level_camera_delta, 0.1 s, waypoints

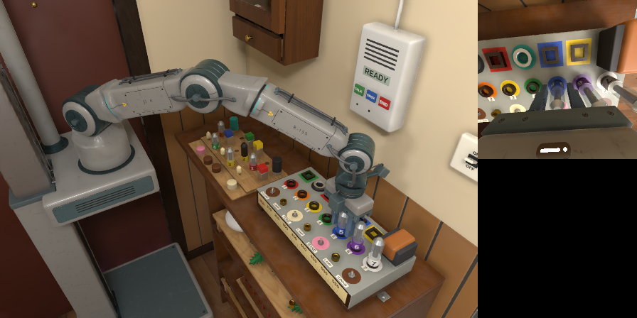R 226 684 605, 0 100 0, 48 0 -88, 38. Base. Camera 776, -3 61 79, 100 5 0

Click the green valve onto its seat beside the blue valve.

R500460500500500500500 B500500500
